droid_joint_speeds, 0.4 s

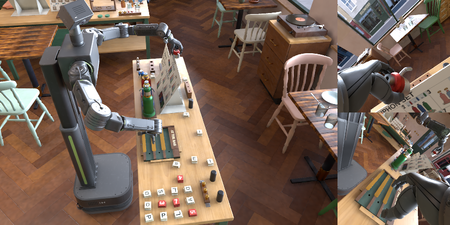R joints 92 75 -123 95 132 -53 -94, 411 -340 207, 0 0 -100, 0 100 0, 58, tips 13 4 104, 20 74 105, 5 75 105, -9 33 56, -18 32 50. L joints 67 53 -60 86 55 -69 36, 632 328 341, 0 0 -100, -100 -10 0, 40, tips 13 -12 105, 20 -65 105, 5 -64 105, -8 -35 47, -19 -35 42. Torso joints 865. Base. Camera 381 -1385 1312, 8 74 -66, 99 -12 -1

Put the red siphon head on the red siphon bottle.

[0.00, 0.00, 0.00, -0.01, 0.00, 0.00, -0.01, 0.28, 0.000, 0.000, 0.000, 0.000, 0.000, 0.000, 0.000, 0.000, 0.000, 0.000, 0.000, 0.000, 0.000, 0.000, 0.000, 0.00, 0.00, 0.00, 0.00, 0.00, 0.00, 0.00, 0.69, 0.000, 0.000, 0.000, 0.000, 0.000, 0.000, 0.000, 0.000, 0.000, 0.000, 0.000, 0.000, 0.000, 0.000, 0.000, 0.000, -0.037, 0.272, -0.004]
